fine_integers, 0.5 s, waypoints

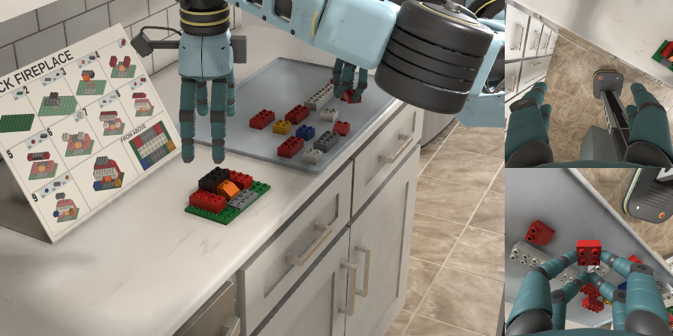R 253 -530 975, 17 5 -98, -26 97 0, 26, tips 18 -21 130, 19 21 131, -19 5 131, -19 -5 131. L 452 289 1274, 0 0 -100, 0 -100 0, 112, tips 19 66 131, 19 -66 131, -19 -66 131, -19 66 131. Base. Camera 315 1206 1726, 8 -87 -48, -100 -8 -1
25335,-52969,97465,-3866,29410,363,2631,1828,-2108,12995,1857,2143,13071,-1857,536,13082,-1857,-529,13086,45233,28868,127437,-31411,-28,34,11170,1858,6611,13104,1857,-6609,13104,-1857,-6609,13104,-1857,6615,13101,0,0,0

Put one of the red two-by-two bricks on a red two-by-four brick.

35783,-36467,102076,-8140,28569,858,1263,1828,-1091,12682,1857,479,12501,-1857,-1226,12136,-1857,1240,12170,45254,28988,127391,-31429,-29,42,11170,1858,6611,13104,1857,-6609,13104,-1857,-6609,13104,-1857,6615,13101,-3,-13,0
